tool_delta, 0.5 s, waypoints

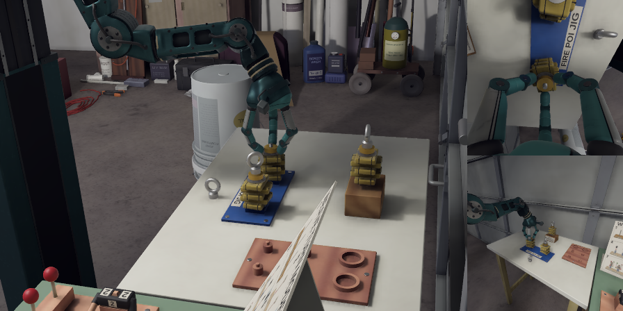R 51 555 1260, 0 100 0, -76 0 65, 34, tips 0 -26 153, 22 13 153, -22 12 152. Base. Camera 647, -2 42 91, 100 5 0

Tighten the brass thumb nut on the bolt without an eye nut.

R500500501500500500476t500510498i488493496m511494497 B500500499
